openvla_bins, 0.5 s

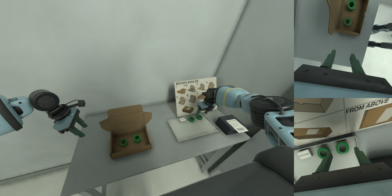R 432 121 775, -2 73 68, 97 -15 19, 69. L -317 159 486, 25 73 64, 25 59 -77, 46. Base. Head -15 37. Camera 627, 0 -79 -61

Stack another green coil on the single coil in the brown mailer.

126 149 149 128 128 128 160 128 128 128 128 128 128 106 128 128 128 128 128
